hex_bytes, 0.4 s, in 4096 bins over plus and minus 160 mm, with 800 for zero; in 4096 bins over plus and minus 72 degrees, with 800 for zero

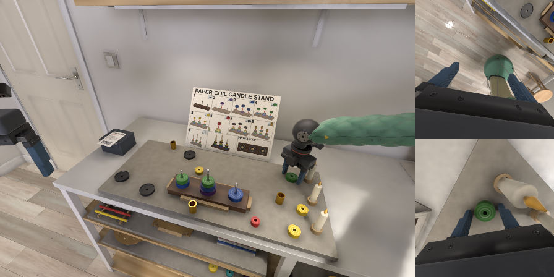R 336 554 566, 0 100 0, 53 0 -85, 59. L -377 261 284, 0 100 0, 100 0 4, 110. Camera 587, 0 55 83, 100 0 0

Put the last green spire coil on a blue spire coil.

7FF803802800800800CEE7FB7FF7FE800800800000
